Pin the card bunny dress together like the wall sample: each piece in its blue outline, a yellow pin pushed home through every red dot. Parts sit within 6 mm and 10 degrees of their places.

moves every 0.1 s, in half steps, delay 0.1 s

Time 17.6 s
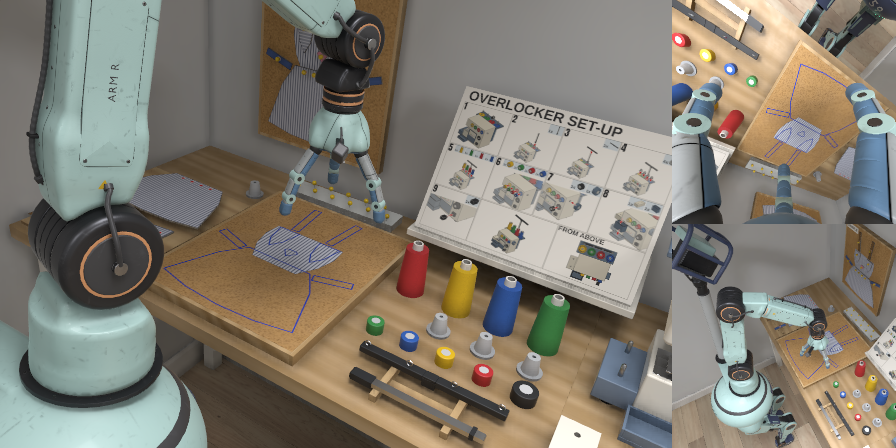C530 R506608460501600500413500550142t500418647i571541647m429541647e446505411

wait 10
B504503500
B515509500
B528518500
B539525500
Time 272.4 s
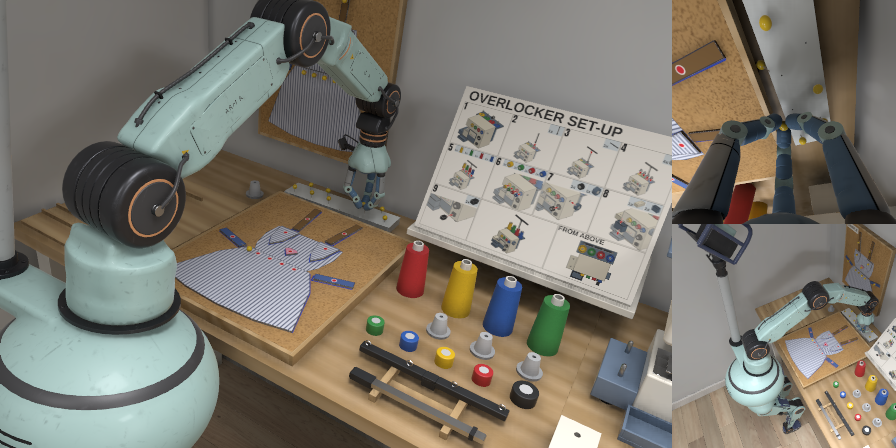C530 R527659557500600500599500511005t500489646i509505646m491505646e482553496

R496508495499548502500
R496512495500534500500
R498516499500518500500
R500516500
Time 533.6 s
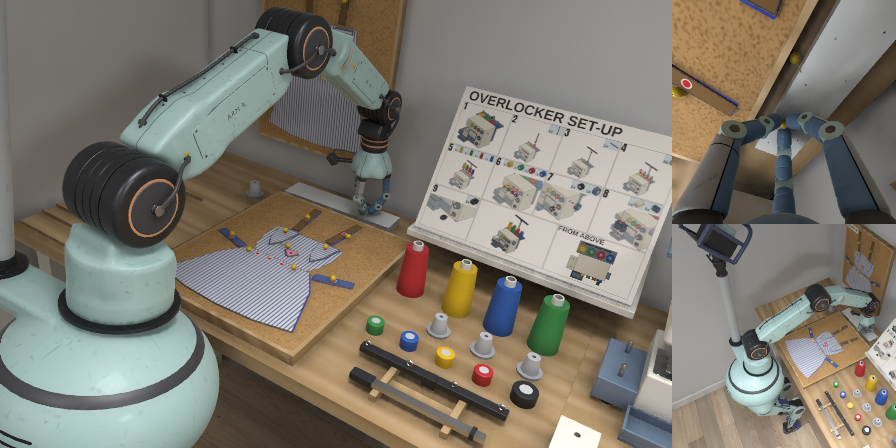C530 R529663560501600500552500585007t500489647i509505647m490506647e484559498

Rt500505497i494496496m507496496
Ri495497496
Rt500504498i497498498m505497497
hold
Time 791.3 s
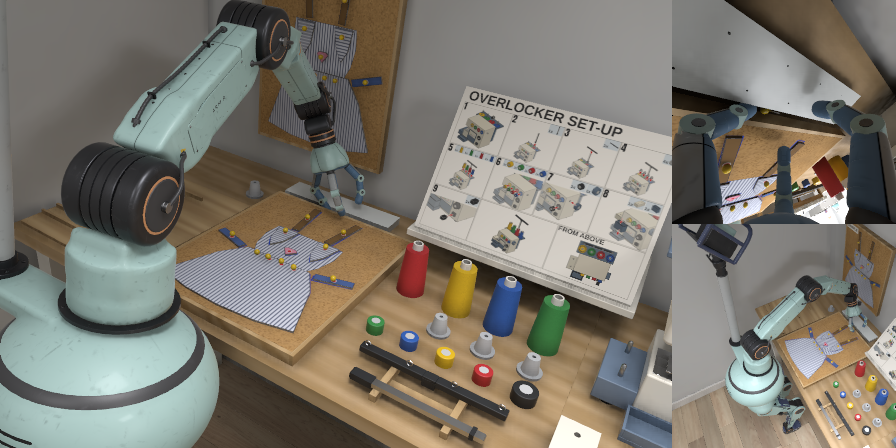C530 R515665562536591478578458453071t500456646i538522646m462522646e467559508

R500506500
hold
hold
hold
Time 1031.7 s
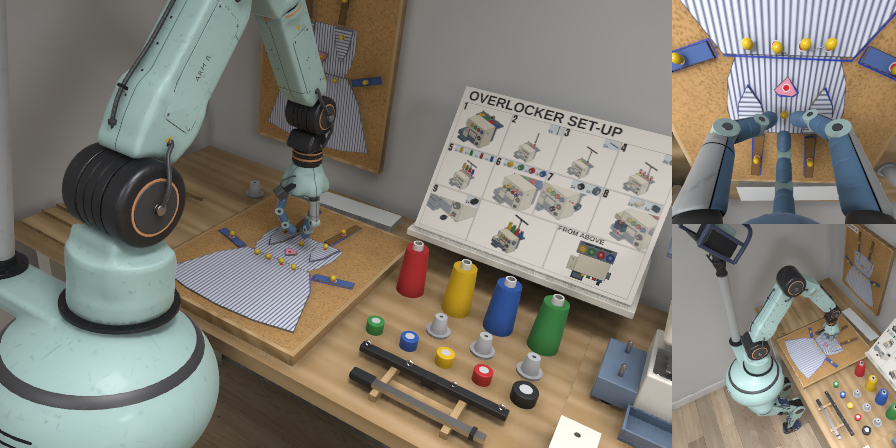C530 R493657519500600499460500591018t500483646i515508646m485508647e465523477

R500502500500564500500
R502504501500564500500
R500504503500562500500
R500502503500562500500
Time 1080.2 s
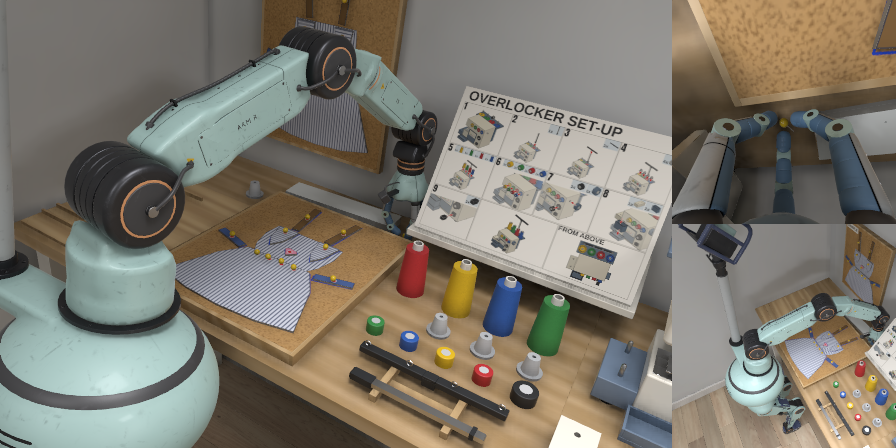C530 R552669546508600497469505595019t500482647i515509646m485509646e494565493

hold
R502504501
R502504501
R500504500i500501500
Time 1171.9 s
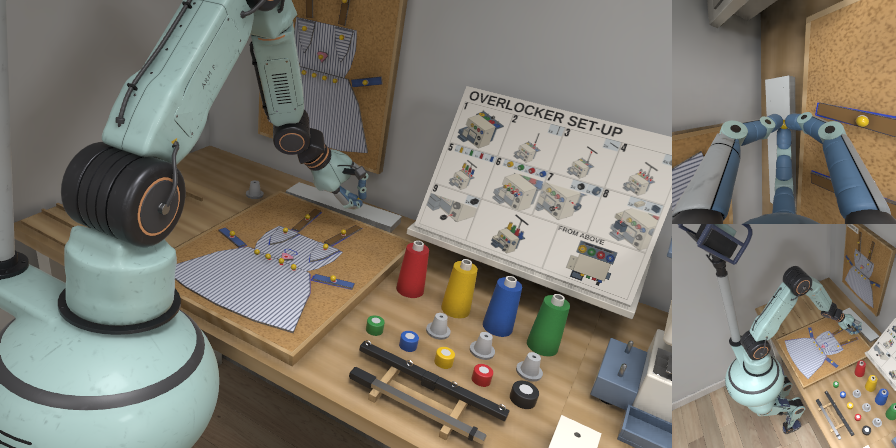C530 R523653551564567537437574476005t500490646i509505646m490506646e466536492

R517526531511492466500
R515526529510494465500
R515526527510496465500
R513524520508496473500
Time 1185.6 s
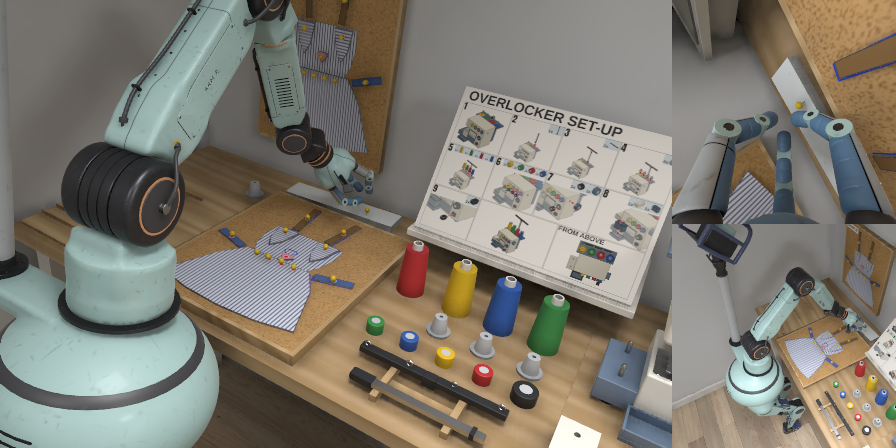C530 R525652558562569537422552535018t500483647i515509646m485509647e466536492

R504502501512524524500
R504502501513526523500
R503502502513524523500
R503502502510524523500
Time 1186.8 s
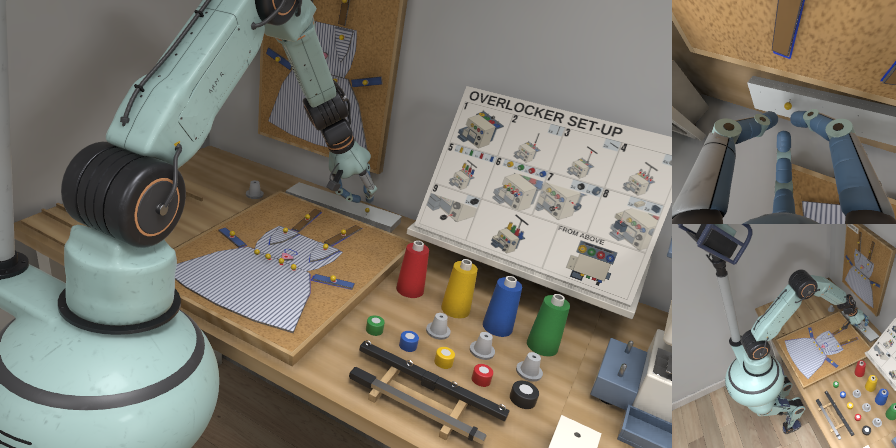C530 R527654559540588524446502584018t500483647i515509646m485509647e471538491

R503502502505530519500
R503504502505530519500
R503504502504530518500
R503502502503530520500
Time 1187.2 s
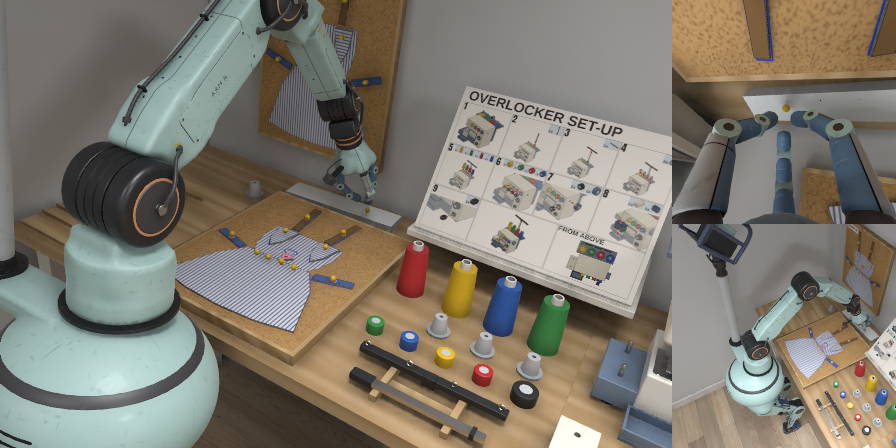C530 R527655560532593519466492594018t500483647i515509646m485509647e473540492

R503502502503532520500
R505504504502532517500
R505502504501532516500
R504502501499532517500
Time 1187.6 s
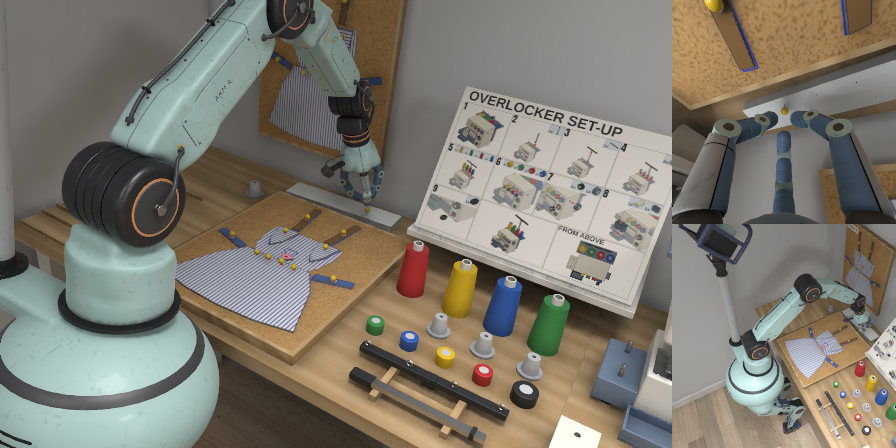C530 R528656560523596514491488599018t500483647i515509646m485508647e476544493

R504504501498532516500
R505502504499532514500
R505502504499532514500
R506502502496532515500
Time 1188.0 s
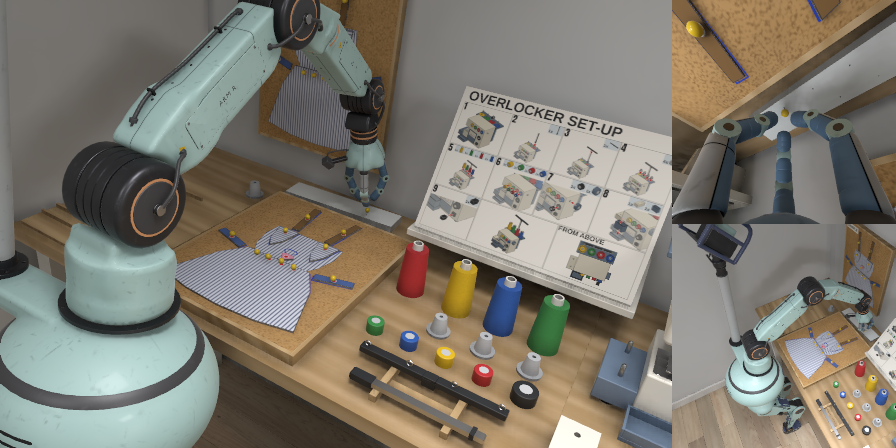C530 R529656560514599508517489598018t500483647i515509646m485508647e479548495

R506504502496532515500
R505504504495532514500
R503504502495532514500
R503502502494528511500
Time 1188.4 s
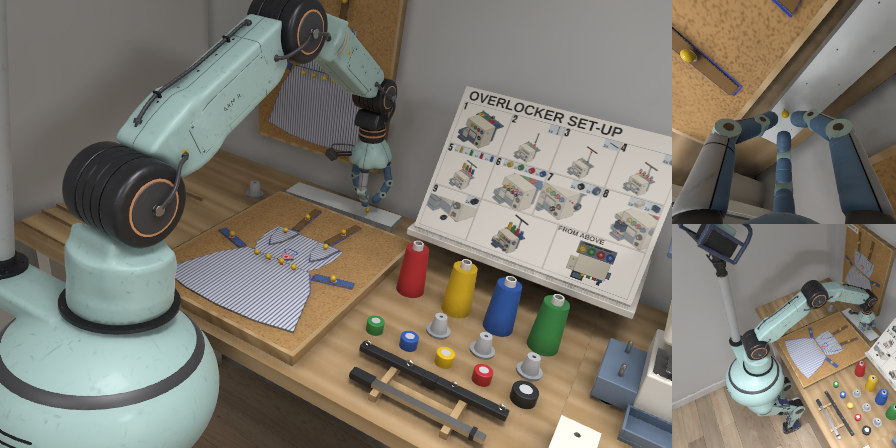C530 R529657561505600503541496591018t500483647i515509646m485508647e483555497

R504502501497520508500
R502502501498510503500
R500500500
hold
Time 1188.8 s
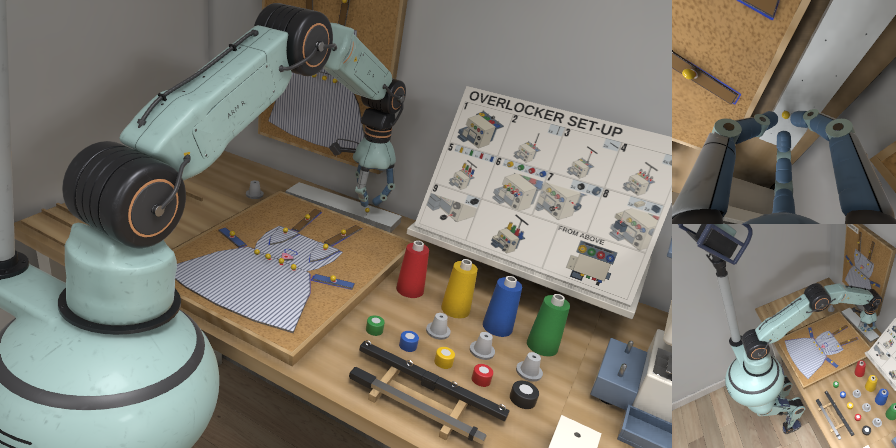C530 R530658561500600500552500585018t500483647i515509646m485508647e484557497

hold
hold
R490488487500496500500t500493500i505503500m495503500
R476478472500492500500
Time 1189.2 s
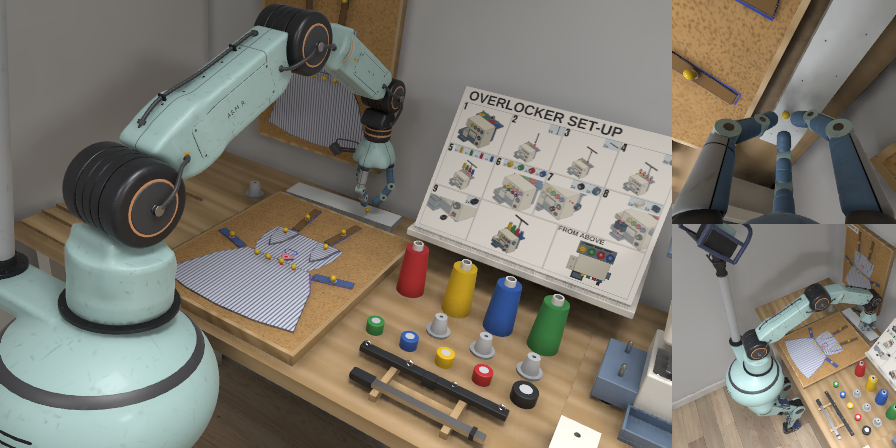C530 R529657560500600500551500586020t500482647i516509646m484509647e483555497

R455484447502478501500
R439498425502462501500
R432504418500454500500
R429506415500452500500
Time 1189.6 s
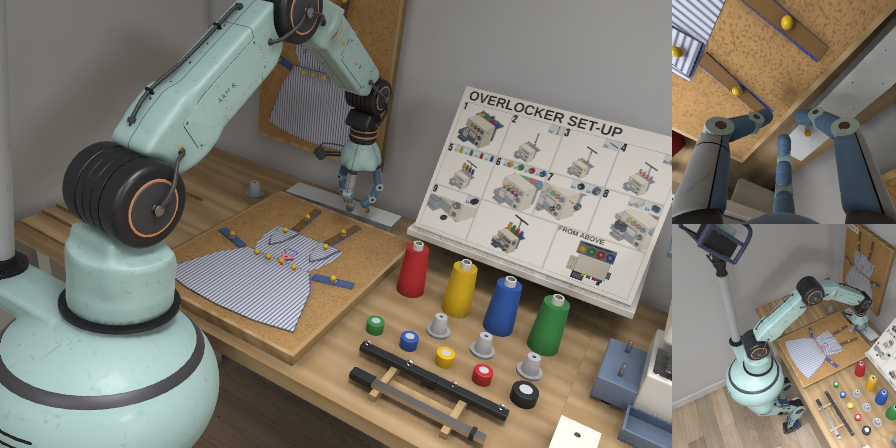C530 R517655546500600501528499596030t500476647i520511646m480511647e477540489

R429506412499450502500
R429506412499450502500
R429508412499452502500
R430508413497452500500
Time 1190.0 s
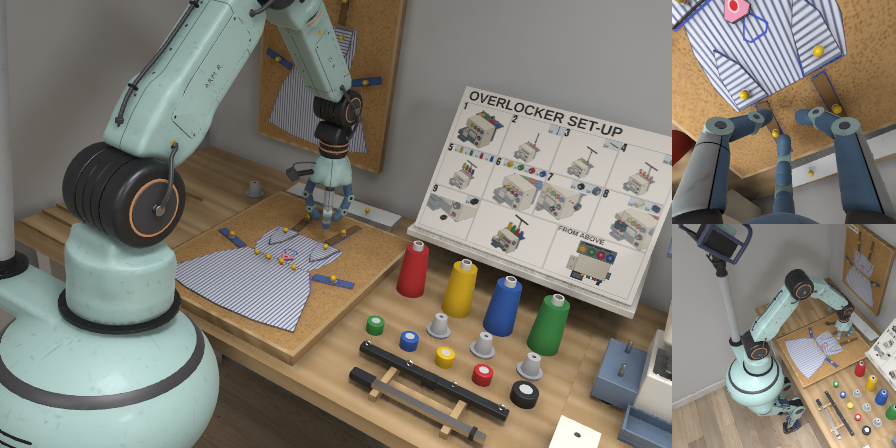C530 R502657527500600501491499600030t500476647i520512646m480511647e469527480

R432506418497452500500
R434506422500454500500
R449506438499466502500
R466504459499476502500
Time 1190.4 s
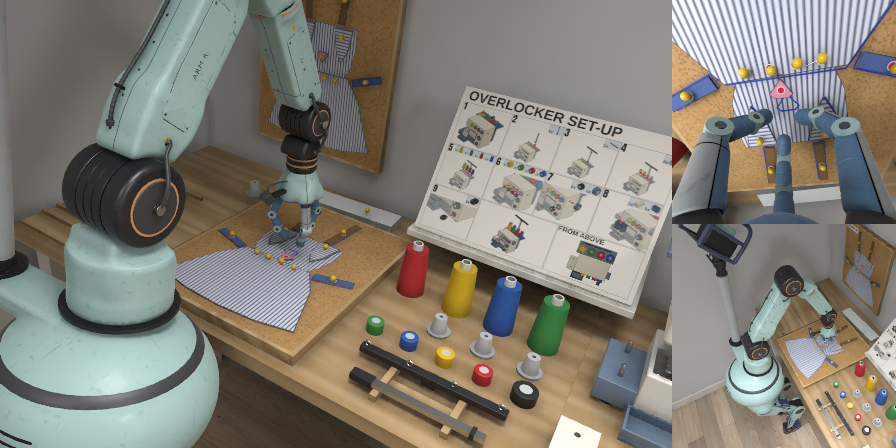C530 R488658510500600501460499592031t500476647i520512646m480511647e464520473

R485502481
hold
R500500500
hold
hold
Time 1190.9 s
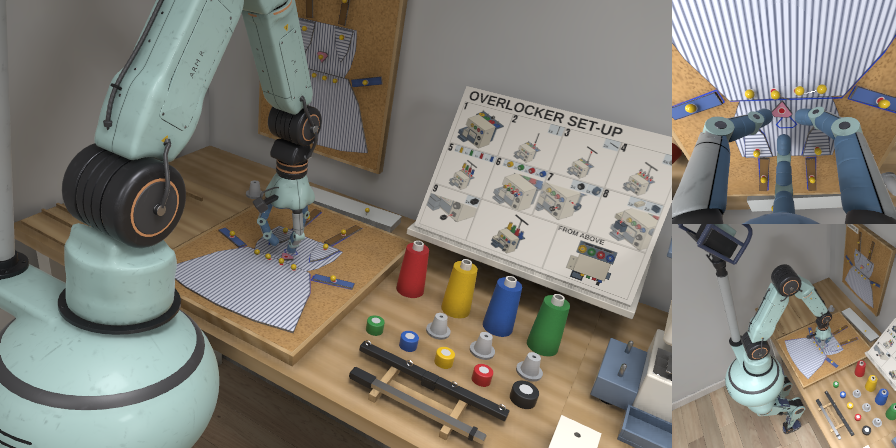C530 R486658508500600501455499589031t500476647i520512646m480511647e463519472

R500510497t500502499i498499499m503499499
R500520497498502499500t500506498i494496498m507496497
R500524497t500502499i499499499m502499499
R501520496499502502500t500504499i496498498m504497498
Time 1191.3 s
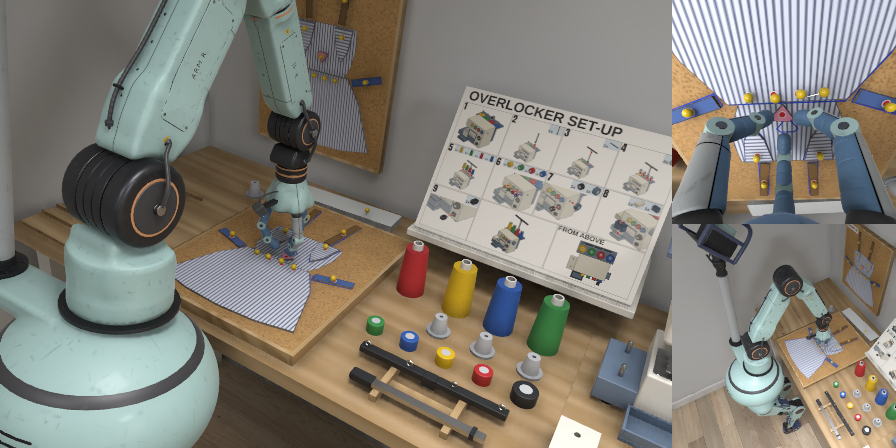C530 R486662507500600500456500590022t500480645i517509645m484509645e464521474

R501512496t500497501i502502501m497502501
R500504500500502500500t500501500i498499500m501499500
Rt500504498i494497498m505497498
Ri493496497m507496497
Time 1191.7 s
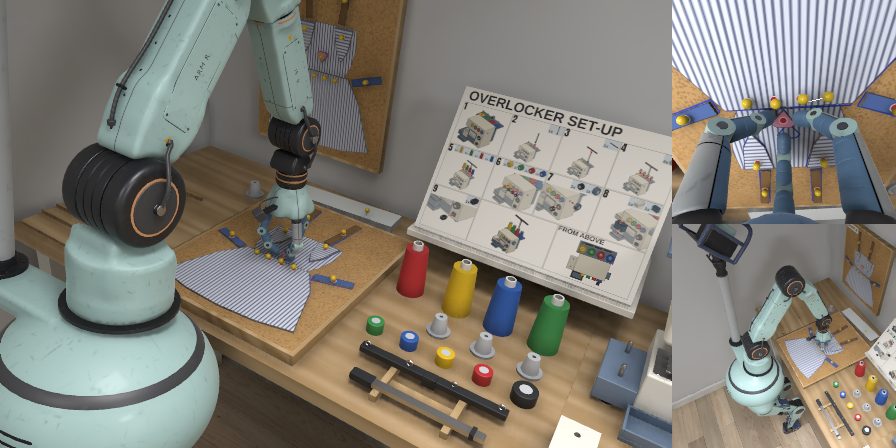C530 R486663507500600500457500590021t500481645i516509645m485509645e465522475

Rt500505499
R500502500t500497502i503502502m497502502
Rt500495503i507504504m493504504
R500504500
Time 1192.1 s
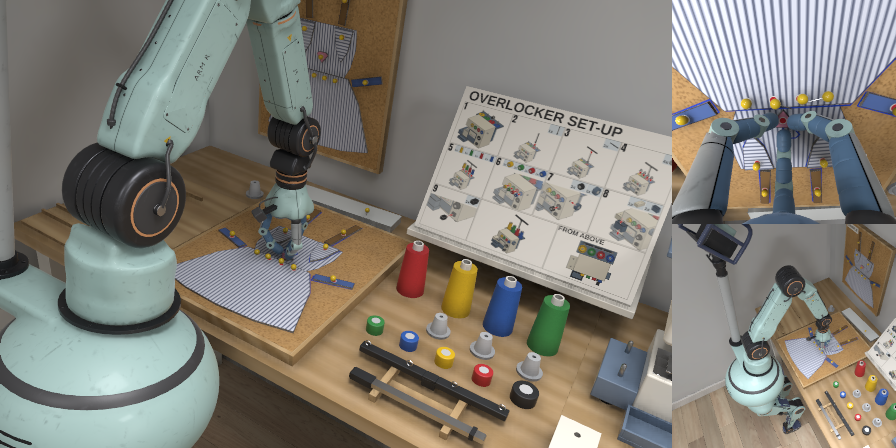C530 R486663507500600500457500590018t500482646i514508645m486508645e465522476

hold
R500502500
R500502500
R500504500
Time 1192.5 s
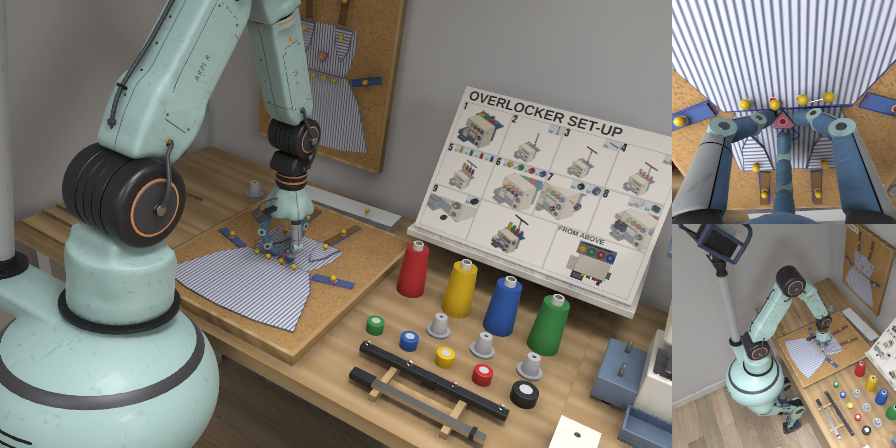C530 R486664507500600500457500590025t500479647i518510647m483510647e465523476

hold
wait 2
Rt500505500i496497500m504498500
R501500498
Rt500505500i495497500m505497500
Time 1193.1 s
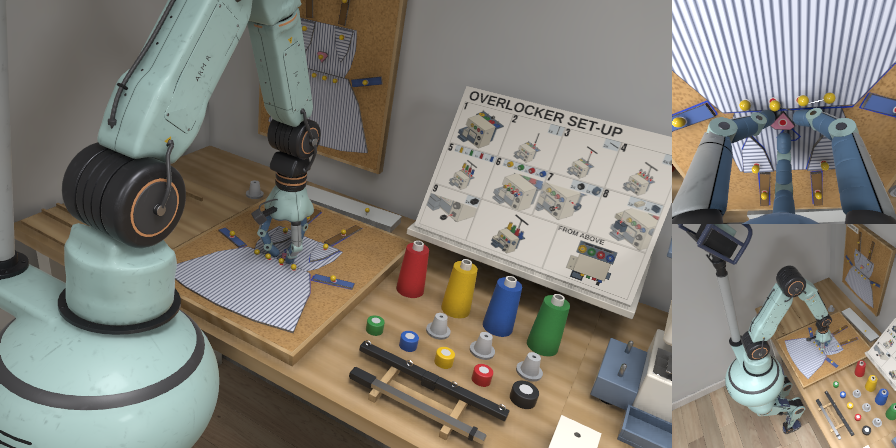C530 R486664507500600500457500590022t500481647i517510647m484509647e466523476

Rt500505500i495497500m505497500
Rt500505500i495498500m505497500
Rt500505500i495497500m505497500
Rt500502499i497498498m503498498
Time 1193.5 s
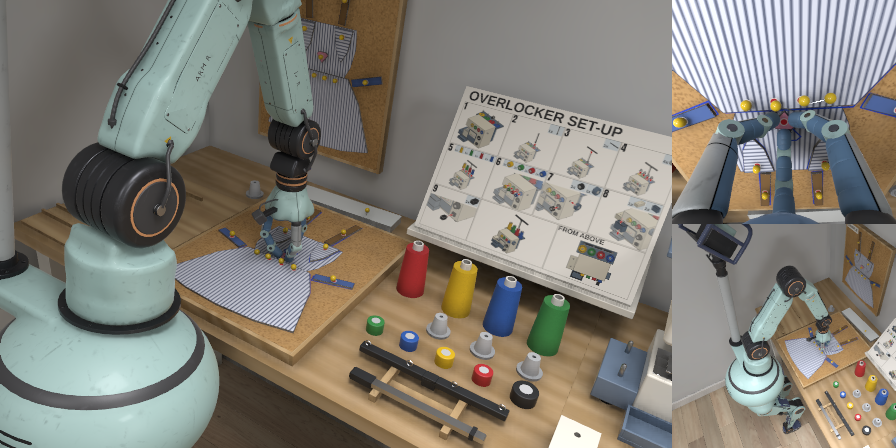C530 R487664507500600500457500590010t500487647i512507647m489507647e466523476

Rt500504498i494496497m506496497
hold
hold
hold
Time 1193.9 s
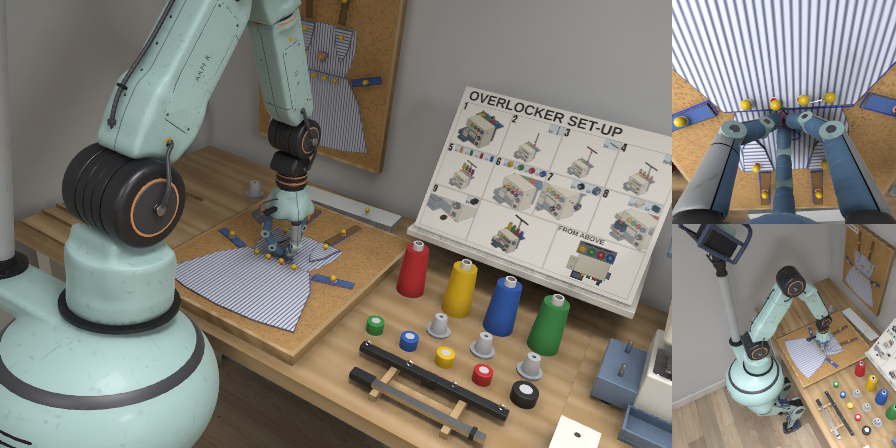C530 R487664507500600500457500590007t500488647i510505647m490505646e466523476

hold
R500502503500498500500
R503502510500496500500
R505502516500494500500
R505502519500494500500
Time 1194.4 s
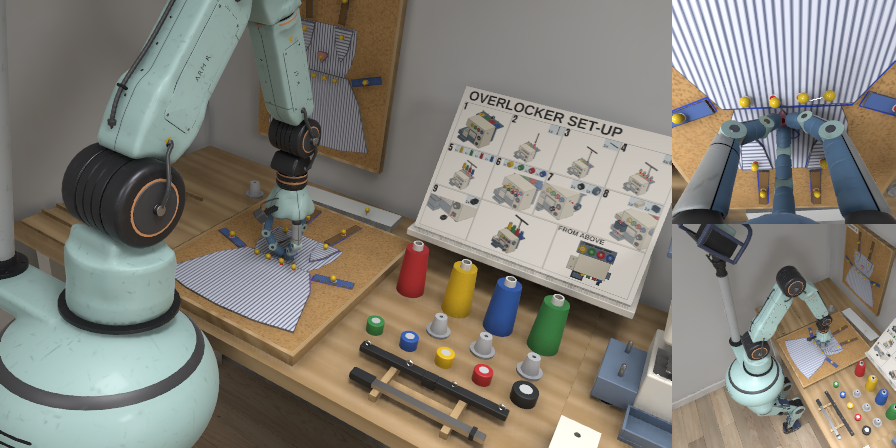C530 R487664508500600500455500589007t500488647i511505647m491505646e466523477

R505502519500494500500
R505502519500496500500
R503504515500496500500
Ri495498498m504498498
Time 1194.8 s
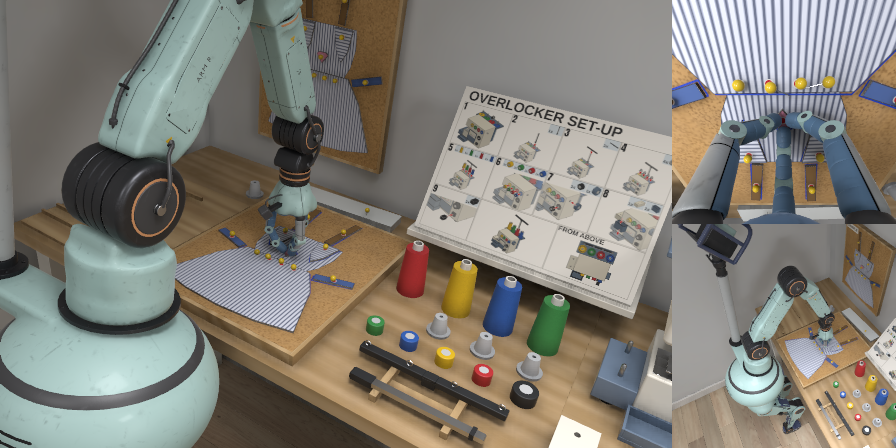C530 R488664512500600499452500588007t500488647i511504647m491505646e466524478

Ri494498497
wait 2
R502502504
R502502507
R502502507i495499498
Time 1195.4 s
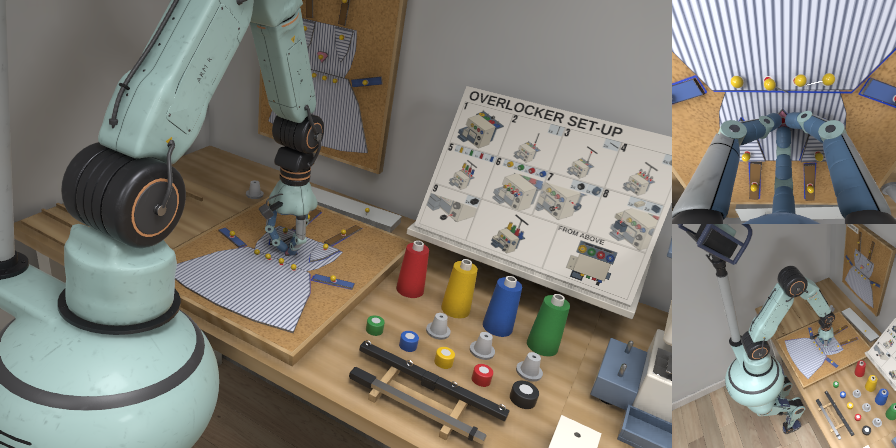C530 R488664513500600499451500587007t500488647i511504647m491505646e466525478

R501502506
hold
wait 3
R500500503t500502499i498500499m501500499
R500496503t500499500i501502500m498502500
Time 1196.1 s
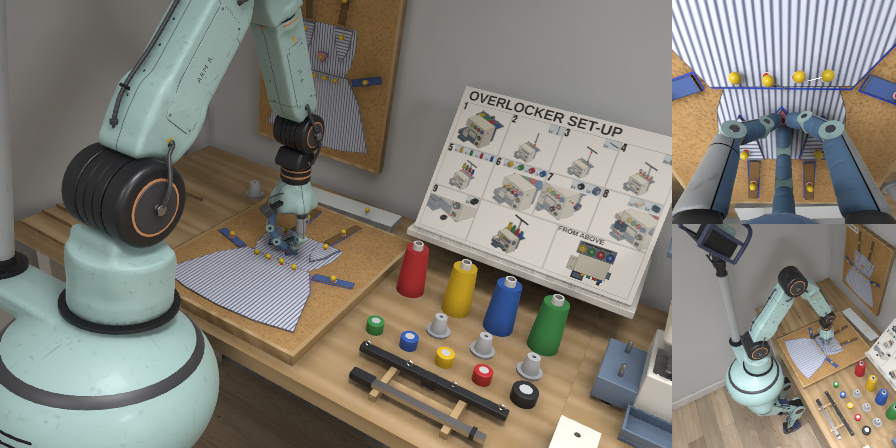C530 R488664513500600500451500587007t500488647i511505647m491505646e466525479

R500492500t500495500i504504500m495503500
R502482501t500494500i505504500m494504500
R504474505m496503500
R504472508i502501500m498501500
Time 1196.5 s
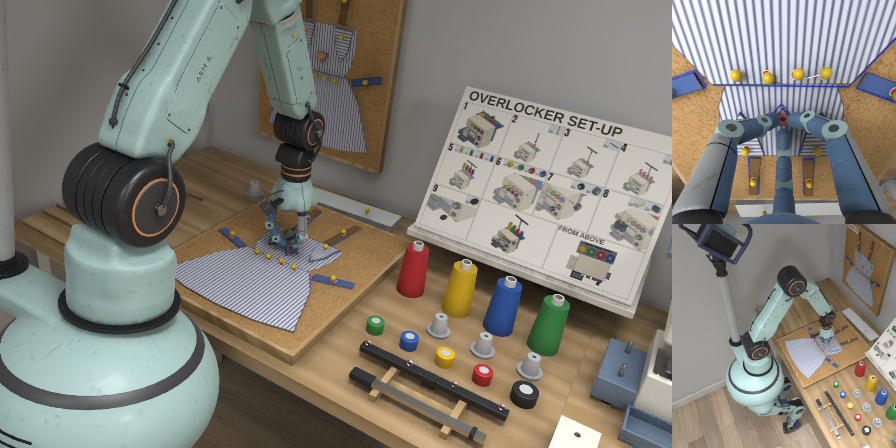C530 R488661514500600500451500587016t500484646i514508646m486508646e465523477

R504474508
R504484505
hold
hold
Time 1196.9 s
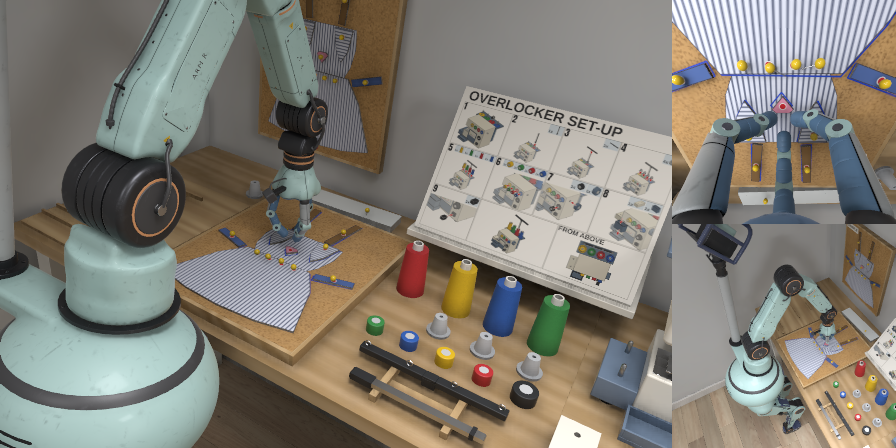C530 R489657515500600500451500587018t500483646i515509646m485508646e464521475

hold
R496516492t500496500i504502500m496502500
R493530487501502498500
R493532490
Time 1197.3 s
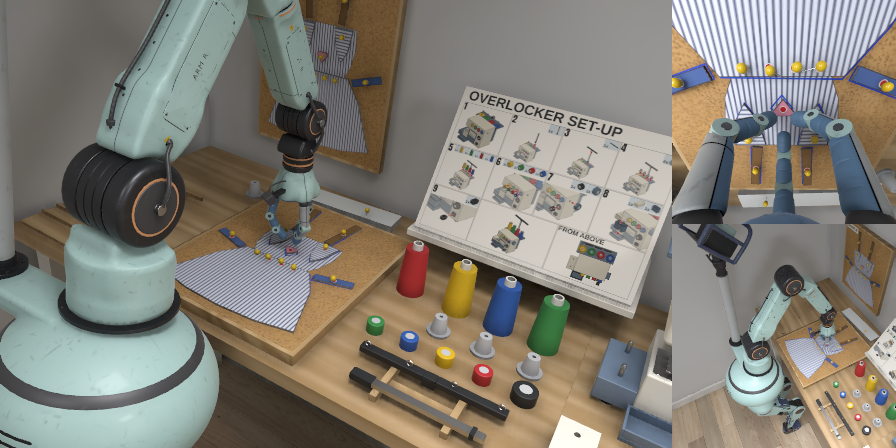C530 R488660514500600500452500588024t500480646i517510646m483510646e464522476

R495526494
R500516497
hold
R500500500
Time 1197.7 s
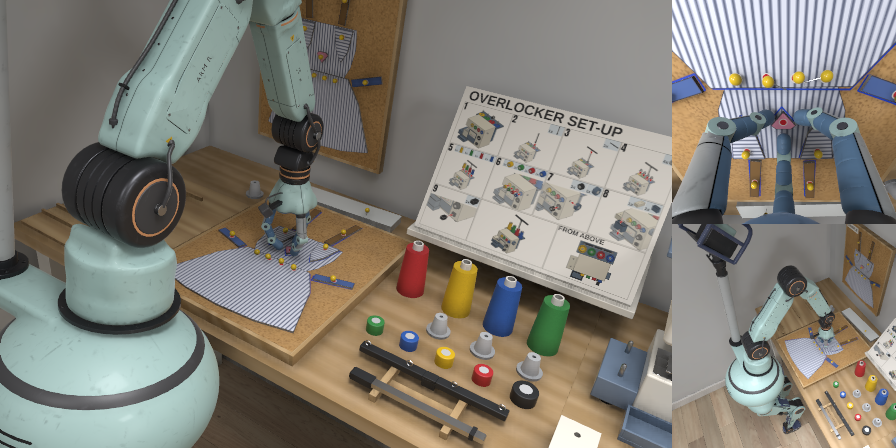C530 R488664513500600500452500588027t500479646i519511647m481511646e466524478

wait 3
R500502500
R500504500
hold
R500502500
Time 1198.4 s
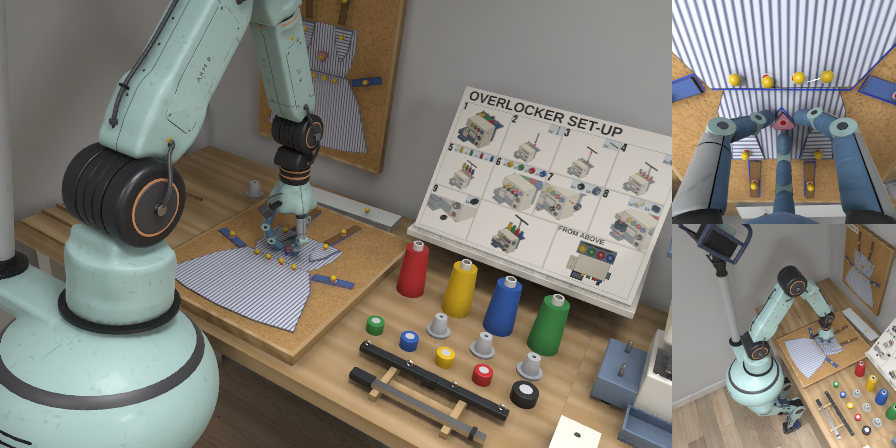C530 R488664513500600500452500588027t500479646i519511647m481511646e466524478

R500502500
R500502500
hold
hold
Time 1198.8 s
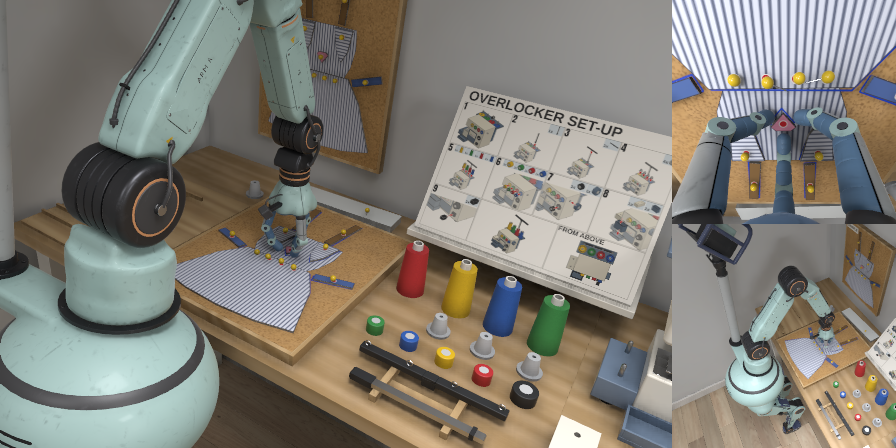C530 R488665513500600500452500588027t500479646i519511647m481511646e466525479

R498500499
R496502495
R496502495
R496500495
R498500496
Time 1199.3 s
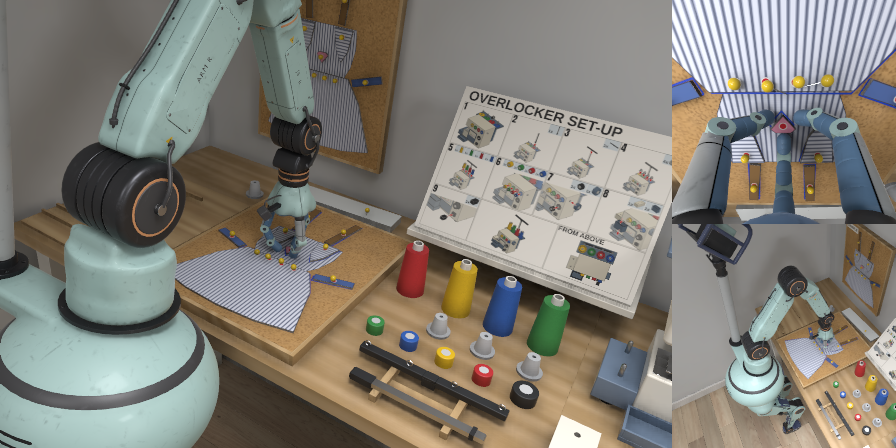C530 R487665512500600500452500588027t500479646i518511646m481511646e466524478

R498500496
R500500497
R500500497
hold
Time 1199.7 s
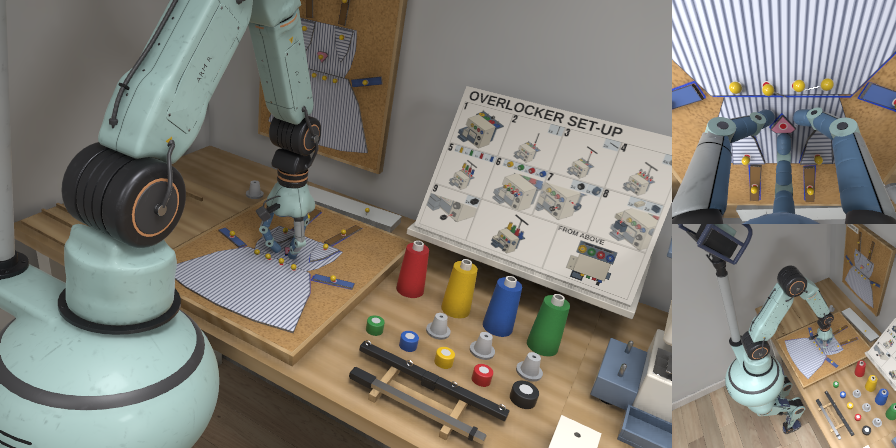C530 R487665511500600500452500588027t500479646i518511646m481511646e466524478

hold
hold
R502500501
R505496504t500504500i496498500m504498500
R508478509t500503499i497498499m503498499
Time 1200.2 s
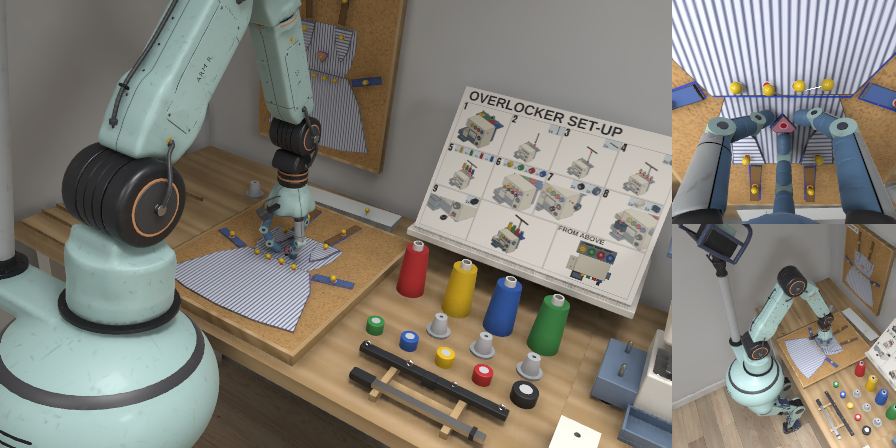C530 R487664511500600500452500588026t500479646i518511646m482510646e466524478

R514460518500502500500t500504500i497498500m503498500
R531454539500514500500t500502499i497498499m503499499
R550460559500528500500t500503499i496498498m504498498
R565476573500544500500t500501500i499499500m501500500
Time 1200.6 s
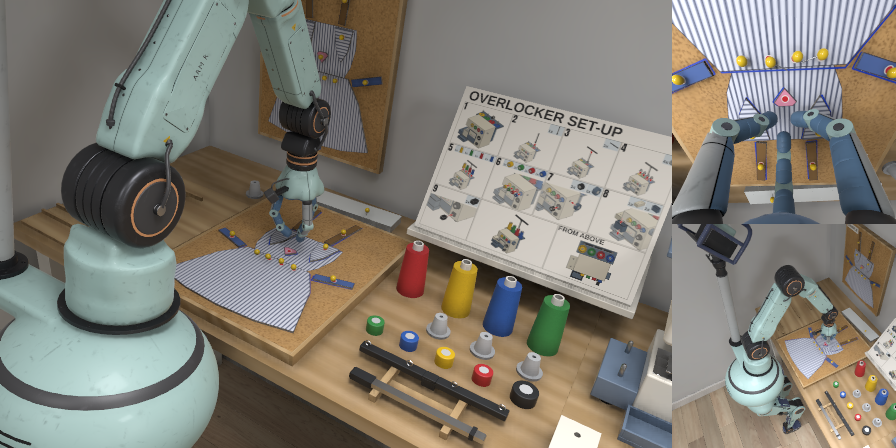C530 R494655520500600500462500592017t500483646i514508646m486508645e465523476

R572494581500558500500t500502500i497498499m503498499
R575502586500564500500t500499501i500500501m499500501
R574502585500562500500t500502499i497498499m503498499
R575502583501562498500t500499501i502502502m498501502
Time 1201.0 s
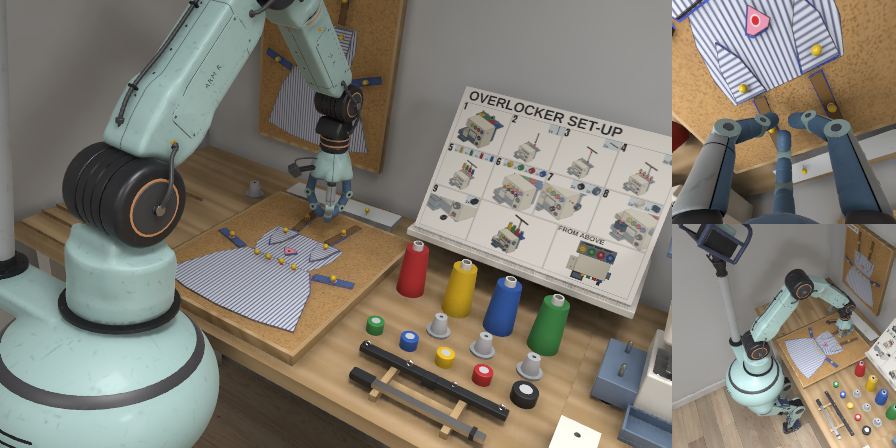C530 R510654538500600499506501600014t500484646i513507645m487507645e473533485

R575502583501562498500t500499501
R572504581501558498500i503502501
R565508576501548498500
R552512563501530498500
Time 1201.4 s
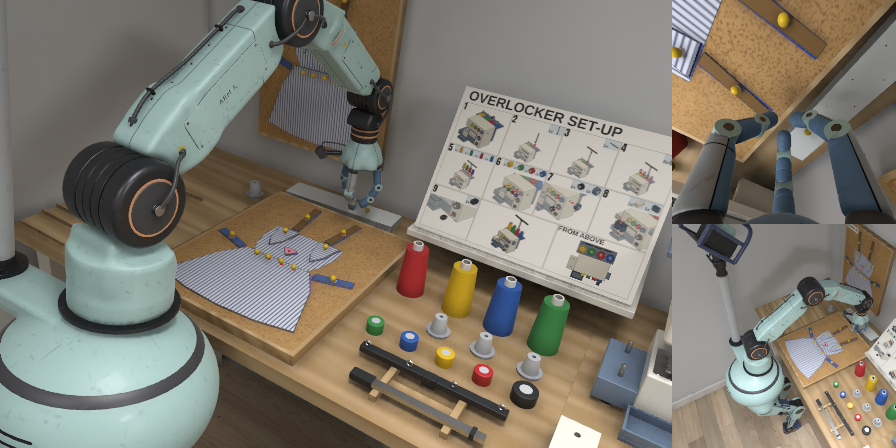C530 R525655555500600499547501588017t500483647i514509646m486508647e481549494

R534514544501512498500
R519510522
hold
hold
